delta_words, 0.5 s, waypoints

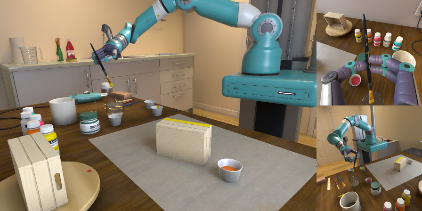R -214 45 757, -43 45 -78, -87 0 49, 2, tips 0 -10 107, 10 6 109, -10 7 109. Camera 994, -1 27 96, 100 3 0

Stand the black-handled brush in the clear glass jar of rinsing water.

R left 1 down 24 away 1 tipaway 0 close 2t500503499i500498499m500498499
